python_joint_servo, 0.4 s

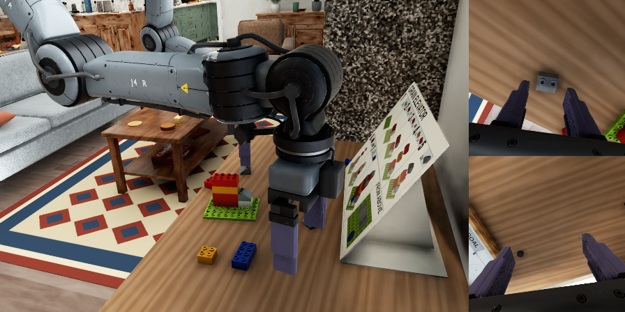R joints 30 0 0 66 -4 -96 4, 600 -240 958, 0 0 -100, 0 100 0, 94. L joints -27 12 -1 104 -40 -73 -102, 240 252 800, 0 0 -100, 55 -84 0, 48. Torso joints 592. Base. Camera 743 -628 1266, -48 78 -41, 86 50 -5
right.servo_j([0.530, -0.006, 0.006, 1.151, -0.074, -1.681, 0.071])
right.gripper.move(0.094)
left.servo_j([-0.465, 0.210, -0.013, 1.819, -0.696, -1.281, -1.781])
left.gripper.move(0.048)
torso.move(0.592)
base.move(0.000, 0.000, 0.000)

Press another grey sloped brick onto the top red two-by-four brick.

left.servo_j([-0.462, 0.224, -0.029, 1.808, -0.681, -1.269, -1.779])
